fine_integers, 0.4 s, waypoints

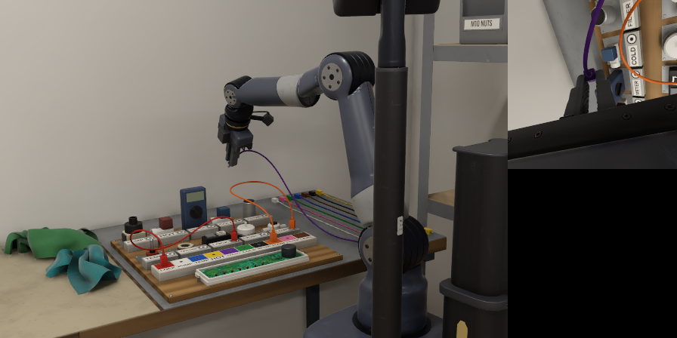R 621 21 217, 48 -16 -86, -87 6 -50, 13. Base. Camera -724 911 547, 79 -57 -22, -59 -81 -3
62150,2063,21653,-18769,20784,-6608,1283,0,0,0

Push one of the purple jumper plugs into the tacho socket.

56705,10028,21914,-23844,18080,-7872,0,2,-3,0
